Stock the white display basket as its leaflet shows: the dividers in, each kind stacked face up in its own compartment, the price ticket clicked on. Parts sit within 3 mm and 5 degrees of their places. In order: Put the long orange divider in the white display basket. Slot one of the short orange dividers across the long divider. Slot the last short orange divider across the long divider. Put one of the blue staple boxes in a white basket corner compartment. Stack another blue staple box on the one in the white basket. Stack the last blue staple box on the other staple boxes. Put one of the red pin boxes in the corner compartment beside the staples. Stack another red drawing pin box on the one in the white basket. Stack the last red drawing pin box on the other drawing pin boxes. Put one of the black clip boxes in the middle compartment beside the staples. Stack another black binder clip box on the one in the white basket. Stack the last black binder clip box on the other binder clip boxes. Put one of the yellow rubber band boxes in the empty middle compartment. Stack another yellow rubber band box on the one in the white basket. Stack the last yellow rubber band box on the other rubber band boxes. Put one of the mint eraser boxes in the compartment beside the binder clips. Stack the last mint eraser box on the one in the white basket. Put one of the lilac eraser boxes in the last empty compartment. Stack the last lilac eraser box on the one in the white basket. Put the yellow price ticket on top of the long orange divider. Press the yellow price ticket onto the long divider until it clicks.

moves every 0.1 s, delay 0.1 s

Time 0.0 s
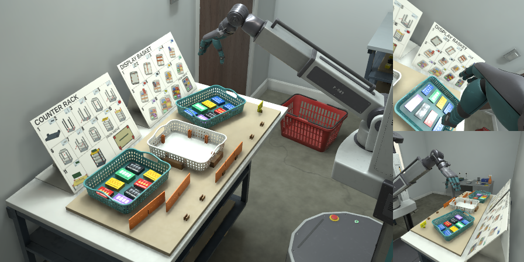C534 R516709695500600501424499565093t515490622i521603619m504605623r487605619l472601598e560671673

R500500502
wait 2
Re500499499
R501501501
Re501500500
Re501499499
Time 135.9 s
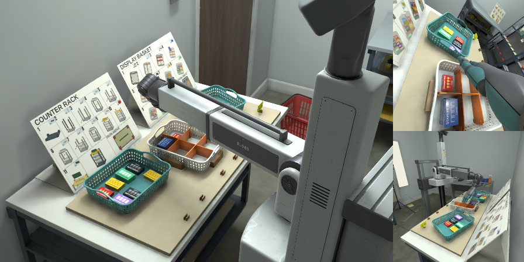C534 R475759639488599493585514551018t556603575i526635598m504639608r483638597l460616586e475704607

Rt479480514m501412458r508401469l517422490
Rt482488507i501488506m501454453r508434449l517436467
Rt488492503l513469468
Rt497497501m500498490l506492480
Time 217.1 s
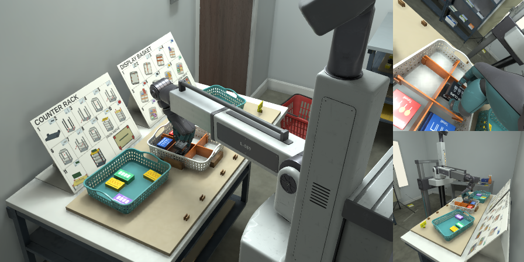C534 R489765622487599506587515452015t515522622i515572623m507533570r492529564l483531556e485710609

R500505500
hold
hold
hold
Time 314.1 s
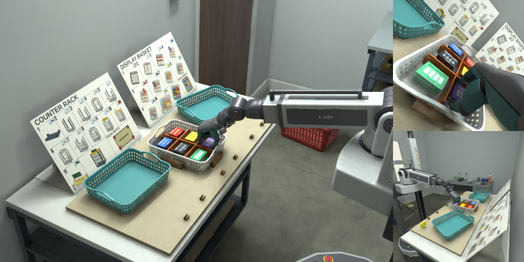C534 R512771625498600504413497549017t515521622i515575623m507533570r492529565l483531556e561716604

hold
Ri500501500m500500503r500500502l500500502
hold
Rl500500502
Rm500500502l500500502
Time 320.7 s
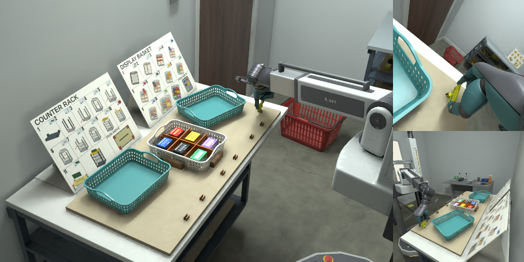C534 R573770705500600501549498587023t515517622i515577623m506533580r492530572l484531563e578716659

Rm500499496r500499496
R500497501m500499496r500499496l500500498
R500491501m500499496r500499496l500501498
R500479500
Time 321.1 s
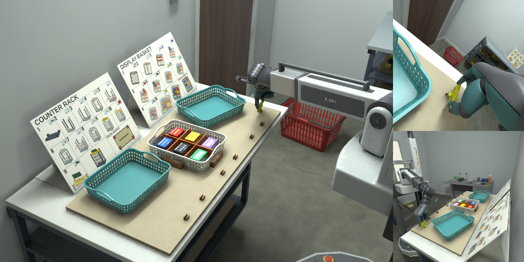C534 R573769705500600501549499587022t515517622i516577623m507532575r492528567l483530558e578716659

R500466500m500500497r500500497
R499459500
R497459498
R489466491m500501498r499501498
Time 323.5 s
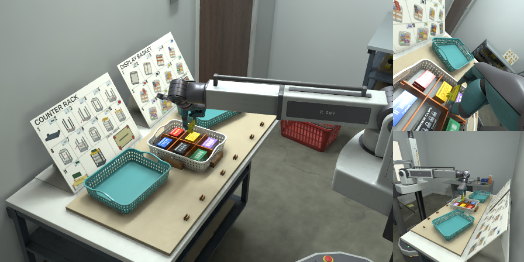C534 R495750632501600502548498587023t516517622i515577623m507533570r492529564l483531557e510699600

R494515495
R499509500
R501504502
R501501502500499500500t500513498
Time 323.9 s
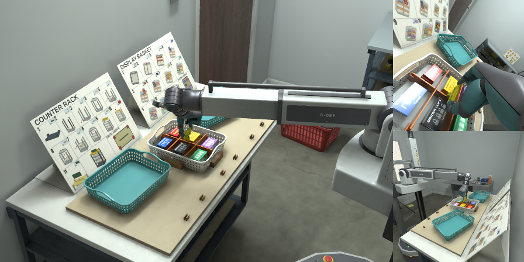C534 R493756629501600501548498588023t516517622i515577623m507533570r492529564l483531557e507705598

hold
hold
R500500501
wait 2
R499502501502499497500
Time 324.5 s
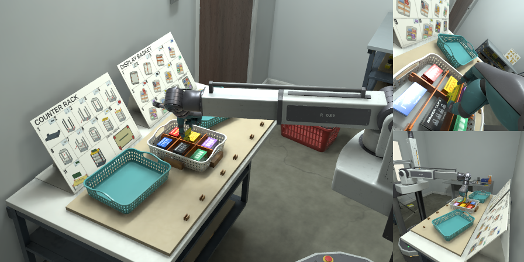C534 R493756630501600502548498588023t516517622i515577623m507533570r492529564l483531557e507705598

R498503500505497493500
R498503500505496492500t499513498
R498502500504497493500
R499501501503498496500
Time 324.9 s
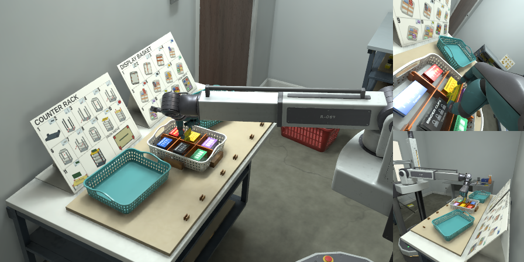C534 R492757630509599507544490589023t516517622i515577623m507533570r492529564l483531557e504708595

hold
hold
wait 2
R500501501
R501503501500500501500
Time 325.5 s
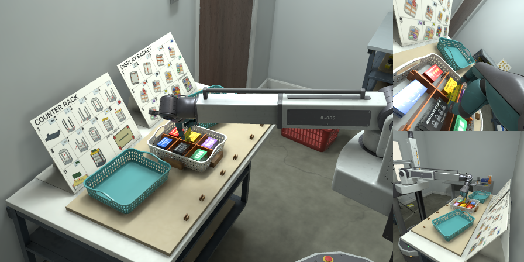C534 R492757630512599510542486590023t514517622i515577623m507533570r492529564l483531557e502709594

R501505501
R501506501501499501500
R500500501500500500500
Rt502513497i502487497r500500498
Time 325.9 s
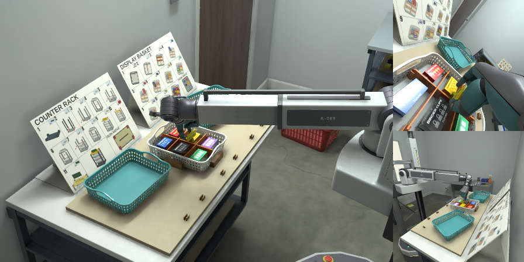C534 R492759630511599510542486590009t515526621i516567623m507533570r492529564l483531557e503711594

hold
Ri501491498
Rt500504499
Rt500503500i500497500
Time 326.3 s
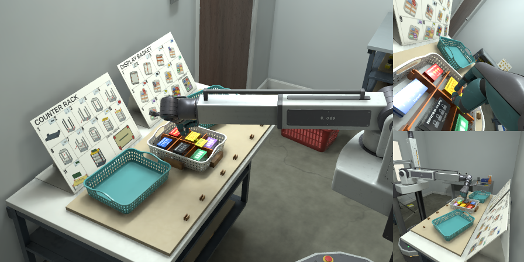C534 R492758630511599510542486590000t517538618i517555620m507533570r492529564l483531557e503710594

Rt500503500i500497500
Rt500509499i501492497
Rt499494504i500501500m499504517r499503514l499501514
R501497501500499501500i499509502m499503513r499502510l500501511
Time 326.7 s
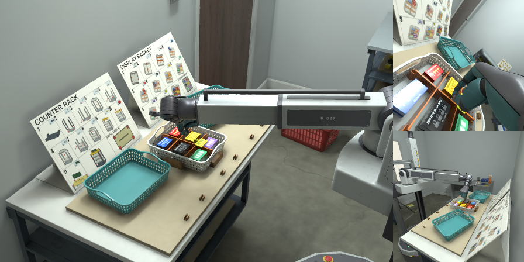C534 R492758630511599510542486590000t516540618i517553620m507533570r492529564l483531557e503710594

R501491501500498501500t499491503i498512503l500501508
R502486500500494499500t499491501i498513503m500502505r500501503l500501502
R503484500499485496500t500490500i499511501l500501502
R504486500497475494500t500489500i499511501r500501502l500501502
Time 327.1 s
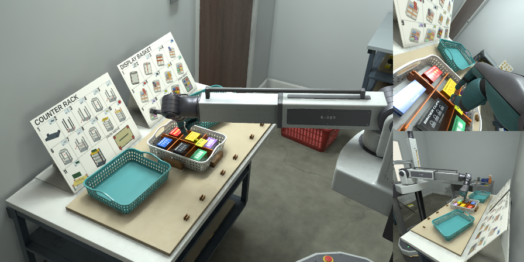C534 R492756630510599510540486591000t515533622i516562622m506535583r491531575l482532567e505707593

R506493500497467492500t500488500i500511500r500500501l500500503
R507499499498462490500t500488500i500511500l500500502
R507502499500460489500t500489500i500510500
R507502498501459490500l500500501
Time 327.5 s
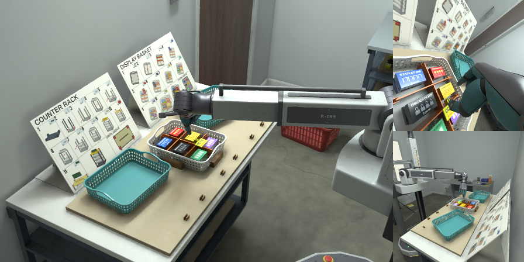C534 R495751629518598513491488599024t515518622i515577623m506537586r491531578l482532570e517704591

R508502498502459490500
R508502498504459490500
R508503498506459491500
R509503497507459493500
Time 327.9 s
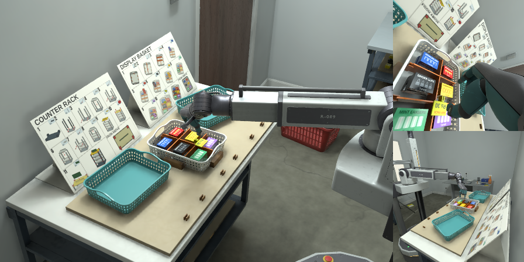C534 R498752628521594527440491580034t515511622i515583623m506537586r491531578l482532570e533705590

R509503497508460494500
R510503498509460495500
R510503499509459495500
R510503499508460497500
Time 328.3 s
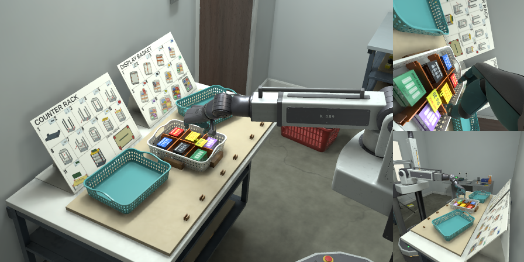C534 R501753627506586550403494523034t515511622i515584623m506537586r491531578l482532570e550707593

R510503499507462499500
R510502500507464500500
R509502501507465501500
R509503502506465503500
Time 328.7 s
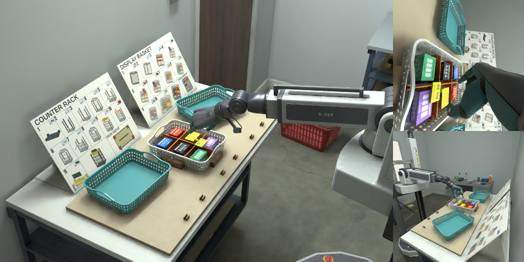C534 R505754626478579557406499466034t515511622i515584623m506537586r491531578l482532570e564709602

R509505502506466506500
R508508502507467508500
R506514502505474508500
R503522503502484505500
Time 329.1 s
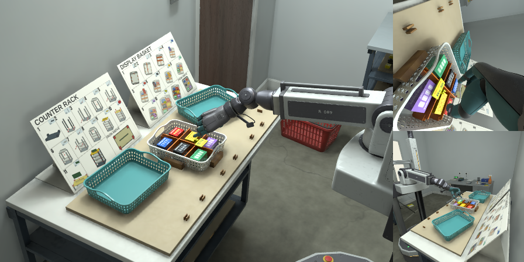C534 R508755626447570547434501425034t515511622i515584623m506537586r491531578l482532570e572713613

R501522502501492502500
R500516501
R500509501
hold
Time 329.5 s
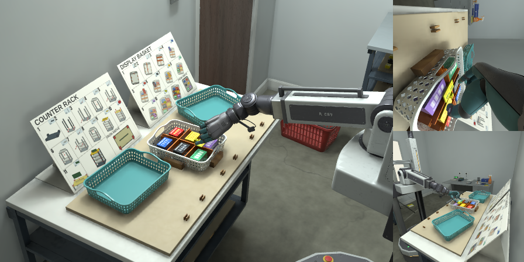C534 R508763626436566540447500415034t515511622i515584623m506537586r491531578l482532570e573721618

hold
hold
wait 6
R500503501
R501505501
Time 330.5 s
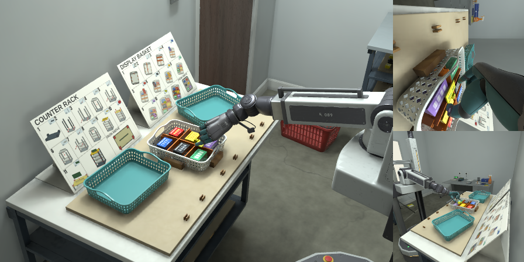C534 R508764626437566540447500415034t515511622i515584623m506537586r491531578l482532570e573722618

R501506501
R500506501
R500505501
R500504500
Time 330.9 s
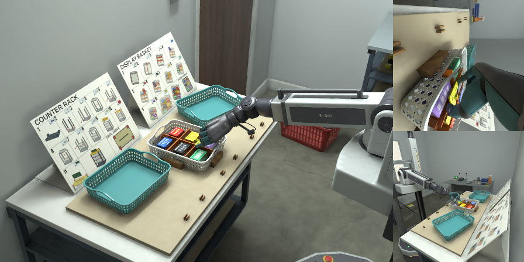C534 R508767626437566540447500415034t515511622i515584623m506537586r491531578l482532570e573724618

R500503501
R500501501
R500500501
hold
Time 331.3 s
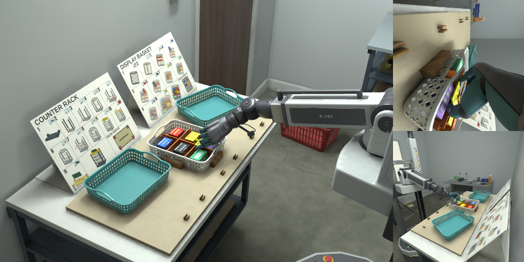C534 R508768626437566540447500415034t515511622i515584623m506537586r491531578l482532570e573725618

hold
Rt500504500i500498500
Rt500506500i500496500
hold
Rt500502500i500496500
Ri500495500
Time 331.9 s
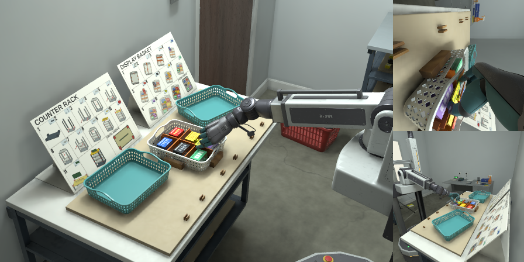C534 R508768626437566540447500415028t515516622i515580623m506537586r491531578l482532570e573725618

Rt500497500i500499500
Rt500504499i500495500m500499499r500500498l501500500
Rt501510498i501491499m500498496r500499496l501500497
Rt501514497i501485498l502499496
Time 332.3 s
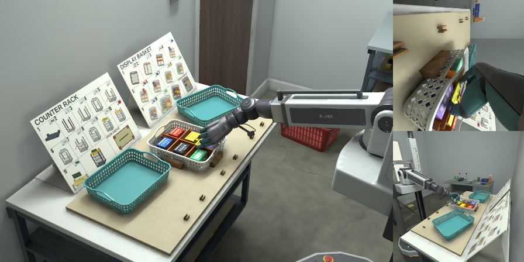C534 R508768626437566540447500415028t515514622i515578623m506536586r491531578l482532570e573725618

Rt501513498m500498496r500499496
Rt501513498i501485499m500498496r500499496l502500496
Rt501514498m500499496r500499496l501499496
Rm500499496r500499496l501499496
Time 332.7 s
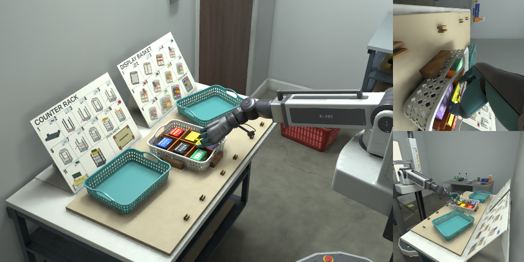C534 R508768626437566540447500415024t515516622i515576623m506534580r492530573l483531564e573725618

Rm500499496r500499496l501499496
Rm500499496r500499496
R500497501m500499496r500499496l501500498
R500491501m500499496r500499496l500501498
R500480501499500499500
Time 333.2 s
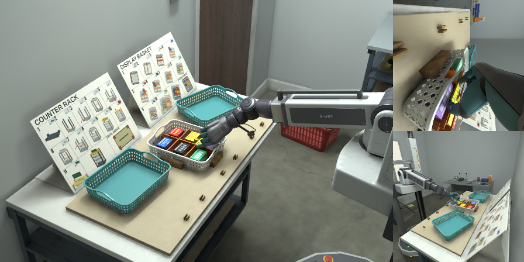C534 R508767626437566540447500415023t515516622i515575623m507532575r492528569l484530559e573724618

R500467501t501515497i501487498m500500497r500500496l500501499
R500459501498502498500
R498460501497507495500
R496469501494515493500
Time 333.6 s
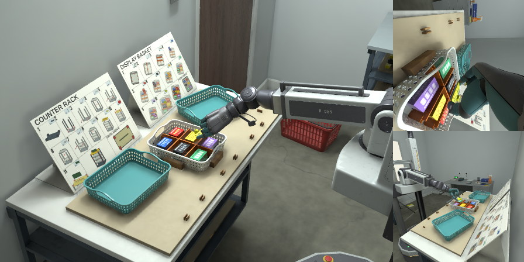C534 R508754626438568540446500416023t515516622i515576623m507532571r492528566l483531557e573713618

R493482501491525490500
R491492502487533489500
R489497502485538490500
R489499503483539491500
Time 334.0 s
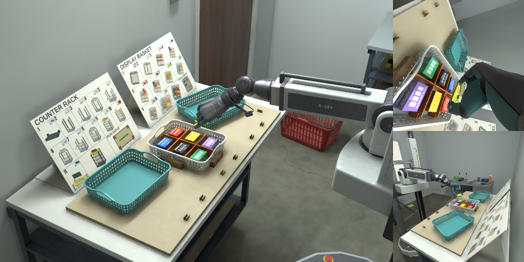C534 R507746626464581546421499439023t515516622i515576623m507532571r492528565l483531557e567702612

R490500504481540493500
R491500505480540497500
R492501505480540500500
R493501505480540502500
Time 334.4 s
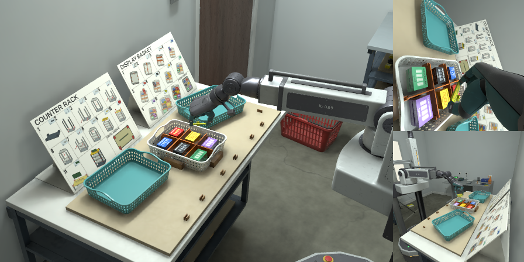C534 R503746627497595532400499494023t515516622i515576623m507532571r492528565l483531557e556697607

R494501505481539505500
R495501505482539508500t500514498i502485499m500500499r500501498
R495501505483540511500
R496502505485540513500
